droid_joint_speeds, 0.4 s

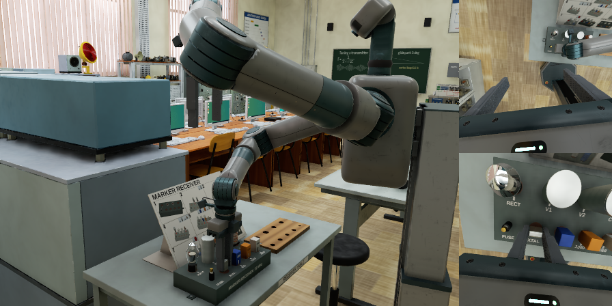R joints 69 0 -106 90 -112 75 -71, 470 118 80, 0 0 -100, -23 -97 0, 31. L joints 120 57 -88 119 119 -106 66, 454 300 580, 0 0 -100, 0 -100 0, 128. Torso joints 865. Base. Camera 27 1200 709, 36 -91 -21, -93 -37 2

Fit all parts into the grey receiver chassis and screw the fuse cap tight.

[-0.03, -0.02, -0.01, -0.06, -0.01, -0.02, -0.01, 0.86, -0.01, 0.00, 0.00, -0.02, -0.01, 0.00, -0.02, 0.00, -0.001, 0.000, 0.000, 0.000]
